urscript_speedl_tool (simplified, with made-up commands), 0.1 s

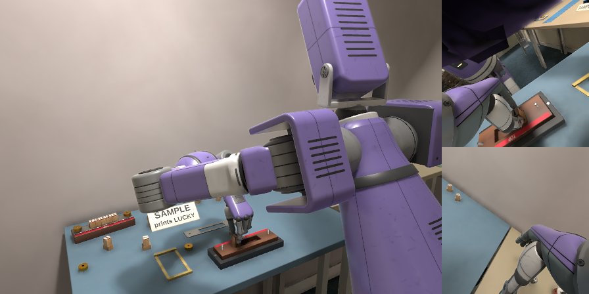R 421 377 1154, 0 100 0, -48 0 88, 96, tips 15 -12 123, 21 106 124, 4 106 125, -13 107 122. L 40 503 803, 0 100 0, -49 0 87, 5, tips 16 -33 124, 16 -60 125, 6 -45 62, -10 -43 56. Base. Camera 561, 0 27 96, 100 1 0

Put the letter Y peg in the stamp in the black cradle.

right: speedl(in_tool([0.000, 0.000, 0.000, 0.00, 0.00, 0.00]), a=5)
right: rq_move(0)
right: set_thumb([0.000, 0.000, 0.000])
right: set_index([0.000, 0.000, 0.000])
right: set_middle([0.000, 0.000, 0.000])
right: set_ring([0.000, 0.000, 0.000])
left: speedl(in_tool([0.000, 0.000, 0.027, 0.00, 0.00, 0.00]), a=5)
left: rq_move(255)
left: set_thumb([0.000, 0.000, 0.000])
left: set_index([0.000, 0.000, 0.000])
left: set_middle([0.000, 0.000, 0.000])
left: set_ring([0.000, 0.000, 0.000])
set_base([0.000, 0.000, 0.00])
